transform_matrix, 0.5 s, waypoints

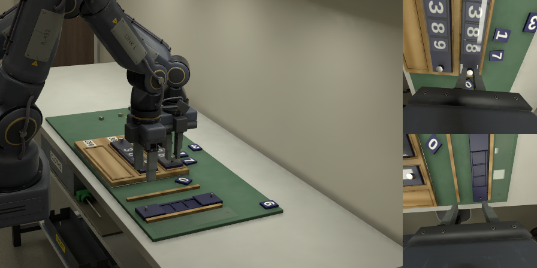R 349 -248 105, 0 0 -100, 2 -100 0, 57. L 497 -97 60, 0 0 -100, 100 0 0, 15. Base. Camera -213 -1474 726, 46 81 -36, 88 -48 6
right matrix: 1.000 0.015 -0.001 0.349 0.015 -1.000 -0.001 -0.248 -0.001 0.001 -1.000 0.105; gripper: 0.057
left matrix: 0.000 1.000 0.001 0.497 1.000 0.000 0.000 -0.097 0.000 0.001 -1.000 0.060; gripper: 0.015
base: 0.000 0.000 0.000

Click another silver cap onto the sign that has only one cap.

right matrix: 1.000 0.016 -0.001 0.349 0.016 -1.000 -0.003 -0.248 -0.001 0.003 -1.000 0.105
left matrix: 0.000 1.000 0.002 0.496 1.000 0.000 -0.001 -0.097 -0.001 0.002 -1.000 0.051; gripper: 0.000
